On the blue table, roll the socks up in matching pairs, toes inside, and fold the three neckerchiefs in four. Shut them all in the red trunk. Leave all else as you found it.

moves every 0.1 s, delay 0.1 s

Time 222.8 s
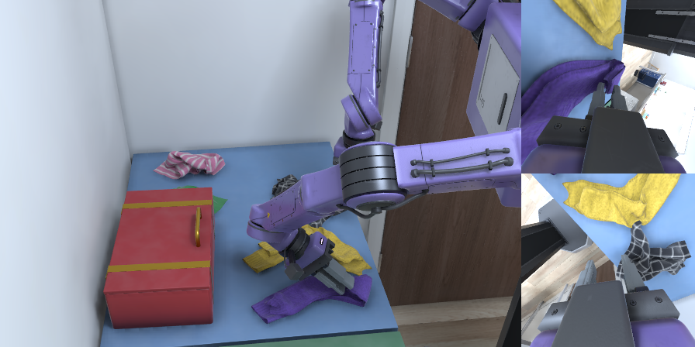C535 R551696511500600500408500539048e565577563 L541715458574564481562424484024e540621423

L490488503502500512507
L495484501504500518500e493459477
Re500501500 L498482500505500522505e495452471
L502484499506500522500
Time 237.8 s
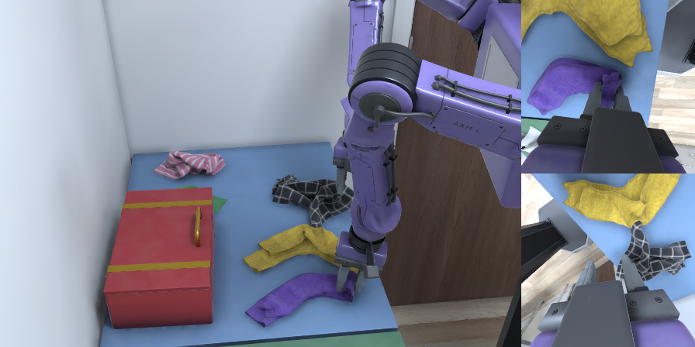C535 R551696511500600500408500539048e565577564 L543720461487599502597513479026e545585435

L498489502499500488500e506488505
L499492502e502494498
L501495502500500495500e500497497
hold
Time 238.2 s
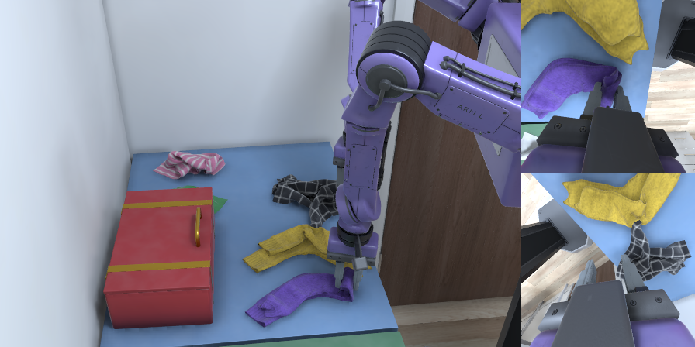C535 R551696511500600500408500539048e565577564 L542717461499600500598501479026e547582437

L501499501500500499490
L501500500500500500490
hold
L500500499500500500503
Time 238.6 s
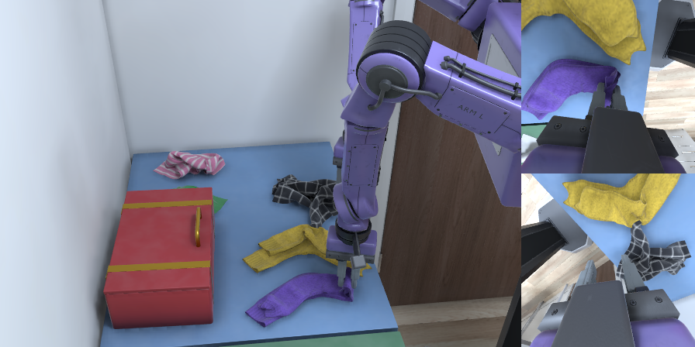C535 R551696511500600500408500539048e565577564 L543717462500600500598500479016e547582437

hold
L500500500500500500495
hold
hold
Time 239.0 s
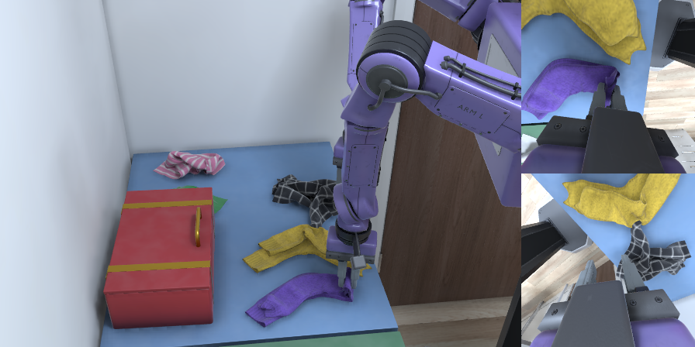C535 R551696511500600500408500539048e565577564 L543717462500600500598500479011e546582437

hold
L500500500500500500496
hold
hold
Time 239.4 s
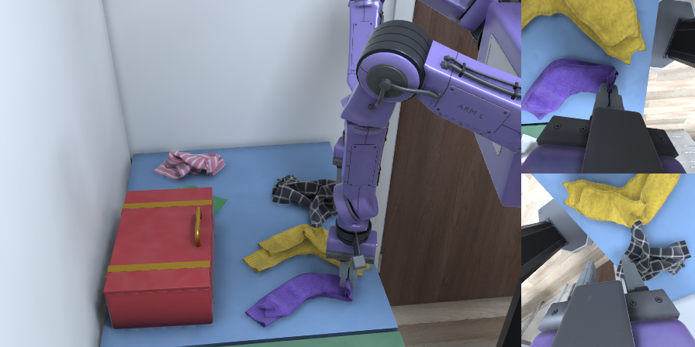C535 R551696511500600500408500539048e565577564 L543717462500600500598500479007e546582437

hold
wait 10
L498501501498500493500
L497501501497500486500
L496501500495500480500
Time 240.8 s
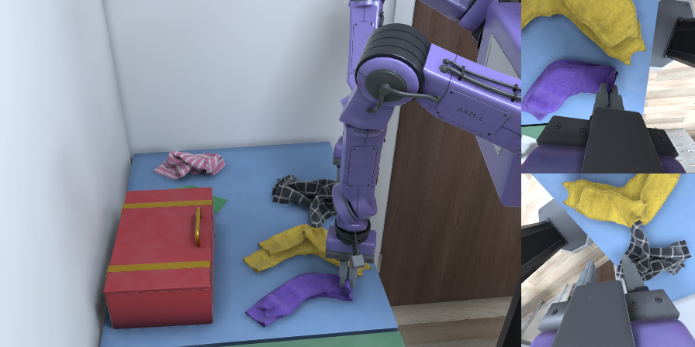C535 R552696511500600500408500539048e565577564 L542717462502600499598498479007e546583435

L496501498495500477500
L496500499495500477500
L496499501496500478510
L495499502498500486500
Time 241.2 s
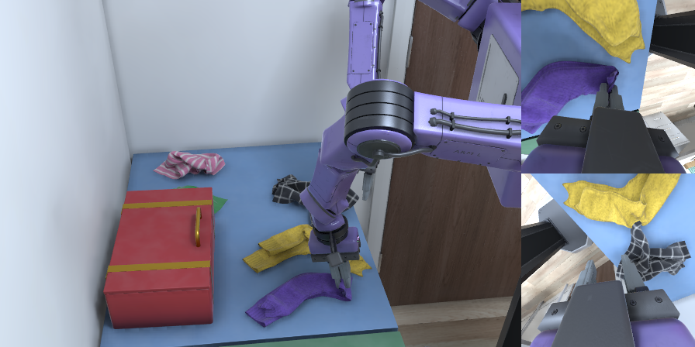C535 R551696511500600500408500539048e565577564 L541717462529596493594471480017e539597418

L493500502500500495512
L491500502501500503500
L490500502502500507511
L490500502502500509500
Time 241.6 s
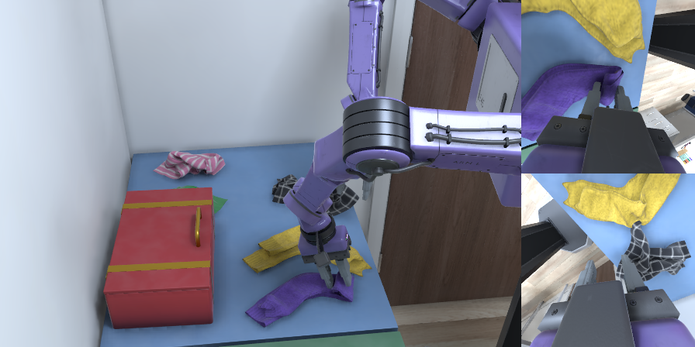C535 R551696511500600500408500539048e565577564 L538717462531595493593468480040e539599417

L490499502502500509500
L490495502502500512500
L490490502503500515500
L496485501504500518500e509463513
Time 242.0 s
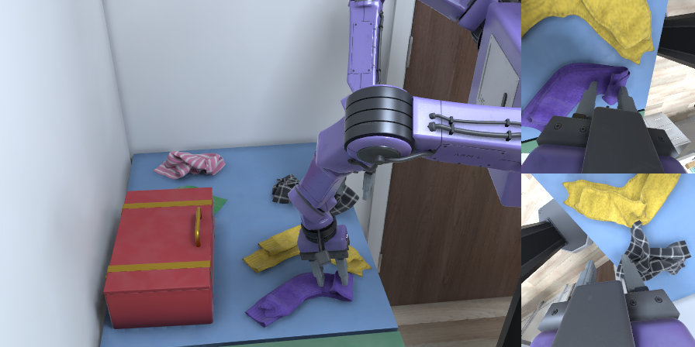C535 R551696511500600500408500539048e565577564 L535716463519598496596480480040e540594419

L504481500504500519500
L510478499504500520500
L513478498504500519500
L511484497503500513500
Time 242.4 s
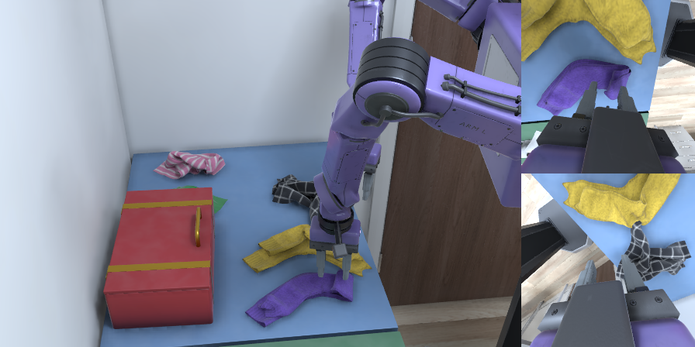C535 R551696511500600500408500539048e565577564 L536710463497600500598503479040e546578430

hold
hold
hold
hold
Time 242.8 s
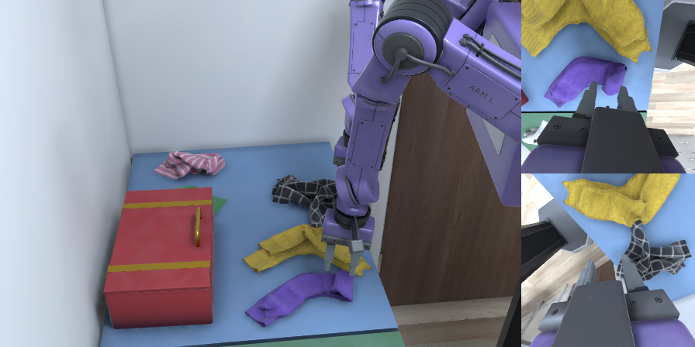C535 R551696511500600500408500539048e565577564 L538708463491600502597509479040e552573439

hold
L502506500500500502509e503503511
L504512500500499503517e505507521
L505518499501499504500e500513516
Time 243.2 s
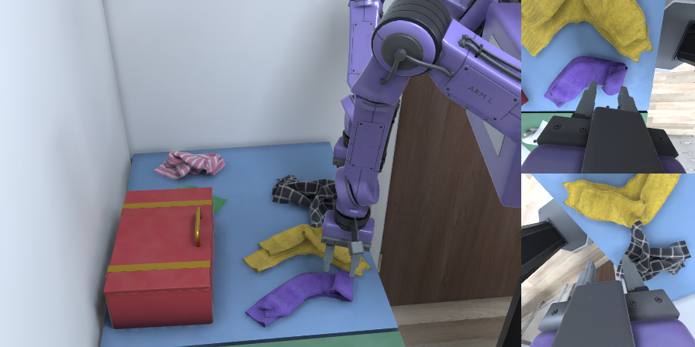C535 R551696511500600500408500539048e565577564 L538709462490599502597510479057e552574441

R500500500 L505519499501499504500e489519497
L503520499501499503500
L502520500
L500521500
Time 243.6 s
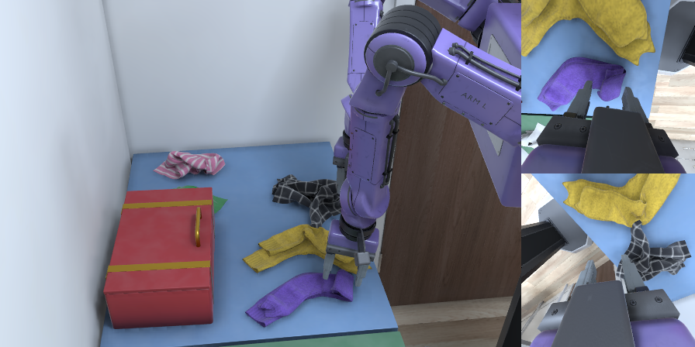C535 R551696511500600500408500539048e565577564 L540716462487599502597514481057e549580440

L500520500500500501493
L501514500500500501500
L502508500501500502491
L502503500501500503500
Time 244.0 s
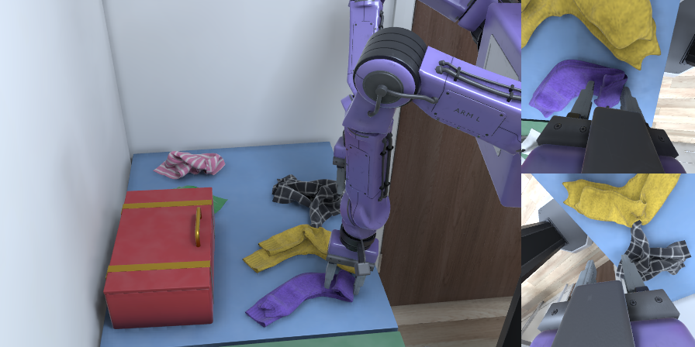C535 R551696511500600500408500539048e565577564 L540721462485599503597515481042e545586438

L503501499501500504490
L502500499501500504490
L502500500501500504492
L502500500501500504500
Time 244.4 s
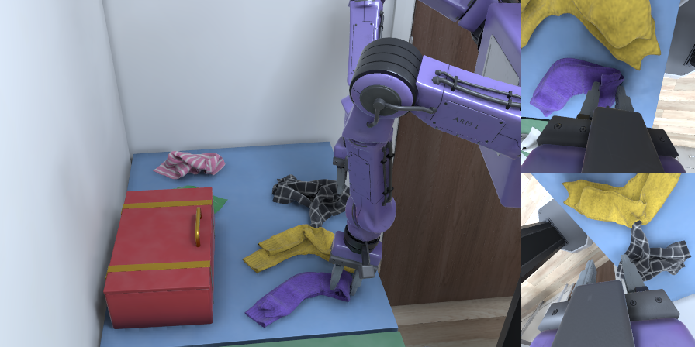C535 R551696511500600500408500539048e565577564 L540721462482598504596518481024e544587434

L502500500
L501499499499498496500
L500499498498497489500e510488521
L498498500497496484500e514484529
